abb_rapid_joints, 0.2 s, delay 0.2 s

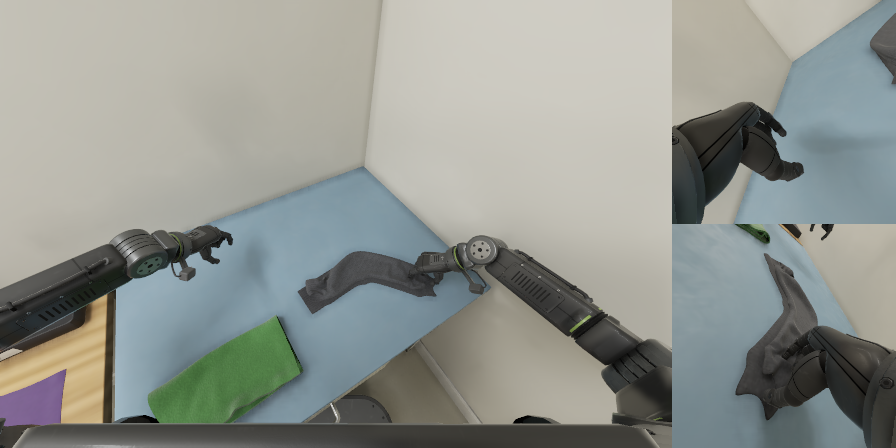R joints 22 53 -41 92 87 -56 -60, 449 -246 201, 0 0 -100, 30 96 0, 32, tips 13 9 104, 13 69 105, 5 36 62, -8 34 56, -18 32 50. L joints 19 75 -42 115 52 -31 20, 477 296 306, 15 -7 -99, -89 42 -17, 28, tips 13 -12 105, 13 -67 105, 5 -36 63, -8 -34 56, -18 -33 50. Torso joints 782. Base. Head 0 50. Camera 129 1 834, 64 0 -77, 0 -100 0
T_ROB_R: MoveAbsJ [21.6,52.6,-40.9,91.7,86.6,-56.5,-60.2], vmax, fine, tool0;
T_ROB_R: g_MoveTo 31.7;
T_ROB_R: Set_thumb [12.6,8.6,104.3];
T_ROB_R: Set_index [12.5,69.4,105.5];
T_ROB_R: Set_middle [5.4,36.4,62.5];
T_ROB_R: Set_ring [-8.4,33.6,55.7];
T_ROB_R: Set_little [-18.2,32.5,50.1];
T_ROB_L: MoveAbsJ [18.8,74.7,-41.6,114.9,52.4,-31.3,19.8], vmax, fine, tool0;
T_ROB_L: g_MoveTo 27.5;
T_ROB_L: Set_thumb [12.7,-11.5,104.7];
T_ROB_L: Set_index [12.8,-67.0,105.0];
T_ROB_L: Set_middle [5.5,-36.3,62.6];
T_ROB_L: Set_ring [-8.2,-33.8,55.8];
T_ROB_L: Set_little [-17.6,-33.4,49.7];
Set_torso [782.3];
Set_base [0.0,0.0,0.0];
Set_head [0.0,50.1];

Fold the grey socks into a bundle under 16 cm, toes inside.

T_ROB_R: MoveAbsJ [22.0,51.9,-41.2,91.3,86.0,-56.5,-59.7], vmax, fine, tool0;
T_ROB_R: g_MoveTo 24.3;
T_ROB_R: Set_thumb [12.6,13.8,104.3];
T_ROB_R: Set_index [12.6,63.8,105.4];
T_ROB_R: Set_middle [5.5,36.5,62.6];
T_ROB_R: Set_ring [-8.5,33.7,55.1];
T_ROB_R: Set_little [-18.0,32.5,50.2];
T_ROB_L: MoveAbsJ [18.9,74.6,-41.6,114.8,52.5,-31.4,19.7], vmax, fine, tool0;
T_ROB_L: g_MoveTo 27.6;
T_ROB_L: Set_thumb [12.7,-11.0,104.3];
T_ROB_L: Set_index [12.9,-67.1,104.8];
T_ROB_L: Set_middle [5.5,-36.3,62.7];
T_ROB_L: Set_ring [-8.2,-33.8,55.4];
T_ROB_L: Set_little [-18.2,-33.4,49.0];
